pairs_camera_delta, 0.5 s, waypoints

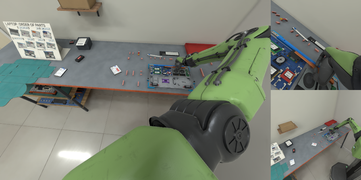R 352 -196 804, 0 43 90, 2 -90 43, 0, tips 19 36 107, 19 56 108, 7 46 62, -10 43 55. Base. Camera 609, 0 -52 -86

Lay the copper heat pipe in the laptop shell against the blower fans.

position x=-1 y=+0 z=+0 rotation rx=-0.1 ry=-0.2 rz=-1.8 thumb thumb_x=+0 thumb_y=+9 thumb_z=-5 index index_x=+1 index_y=-7 index_z=-3 middle middle_x=+0 middle_y=+0 middle_z=+0 ring ring_x=+0 ring_y=+0 ring_z=+0 | base forward=+0 left=+0 turn_left=+0.0
